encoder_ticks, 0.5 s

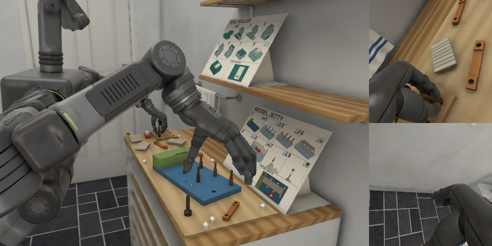R joints 115 87 -84 123 -107 92 -124, 399 -421 1054, 0 0 -100, 91 -42 0, 96, tips 15 -12 123, 21 106 124, 4 106 125, -13 107 122, -28 104 102. L joints 83 92 -102 74 131 -42 -60, 389 617 805, 0 1 -100, -94 33 0, 7, tips 15 -32 125, 24 -55 126, 6 -55 127, -10 -40 66, -22 -40 59. Torso joints 245. Base. Camera 242 -919 1295, 18 95 -27, 98 -18 0
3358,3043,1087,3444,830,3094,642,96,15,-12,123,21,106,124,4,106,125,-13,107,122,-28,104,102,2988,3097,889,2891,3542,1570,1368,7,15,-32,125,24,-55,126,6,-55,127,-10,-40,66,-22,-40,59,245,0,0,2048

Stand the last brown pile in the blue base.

3358,3043,1087,3444,830,3094,642,96,15,-12,123,21,106,124,4,106,125,-13,107,122,-28,104,102,3006,3118,931,2912,3484,1525,1420,0,16,-44,121,23,-51,123,6,-51,123,-10,-40,61,-20,-40,56,245,0,0,2048
